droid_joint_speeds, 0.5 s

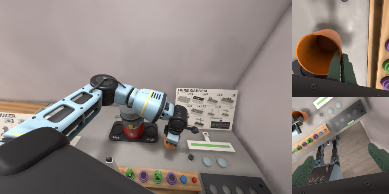R joints 0 140 47 101 -38 98 -137, 348 -257 1345, 0 0 -100, 0 -100 0, 110. L joints 103 15 -106 97 84 -72 -5, 429 16 914, 4 -1 -100, -100 -1 -4, 4. Torso joints 488. Base. Head 23 38. Camera 131 34 1424, 72 31 -61, 40 -92 0

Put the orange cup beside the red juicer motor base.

[0.01, 0.00, 0.00, 0.00, 0.00, 0.01, 0.00, 0.00, 0.29, 0.59, 0.04, 0.82, 0.09, -0.11, -0.43, 1.00, -0.002, 0.000, 0.000, 0.000, 0.00, 0.00]
